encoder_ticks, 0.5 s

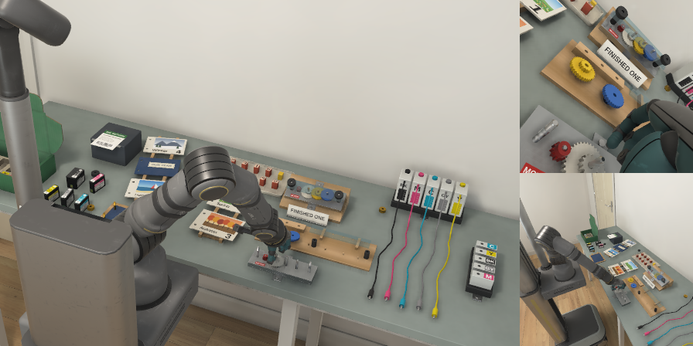R joints 101 34 52 132 14 -3 -60, 354 -243 33, 0 0 -100, 97 -25 0, 19, tips 13 17 91, 14 60 92, 5 37 61. Torso joints 534. Base. Camera -894 -551 1166, 79 24 -56, 33 -94 7
3192,2437,2641,3552,2209,2015,1361,19,13,17,91,14,60,92,5,37,61,534,0,0,2048

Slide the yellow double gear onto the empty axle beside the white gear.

3221,2391,2677,3554,2220,2054,1378,14,14,21,91,14,58,92,5,37,62,534,0,0,2048
